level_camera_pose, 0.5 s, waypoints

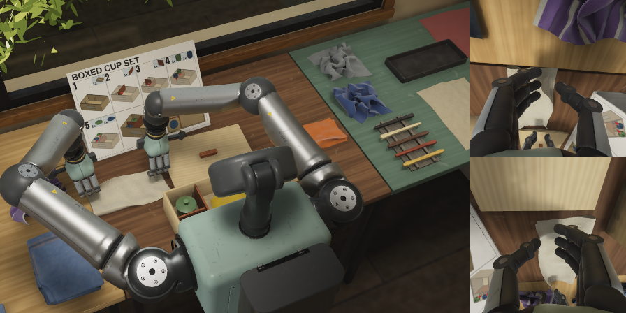R -172 1499 1148, -7 100 -6, 43 -3 -90, 22, tips 0 -21 145, 23 19 147, 0 19 146, -23 19 147. L -367 1497 1062, 9 100 3, -43 1 90, 22, tips 0 21 145, 23 -19 146, 0 -19 147, -23 -19 146. Base. Camera 1554, 4 78 62, 100 -5 0
R457875537493600494543497410022t500500500i500500500m500500500r500500500 L408874515509600503457501590022t500500500i500500500m500500500r500500500 B500500500

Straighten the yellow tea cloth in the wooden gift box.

R484842544495600499522500402022r500499501 L433844509505600501508499600023i500499499m500499500r500500499
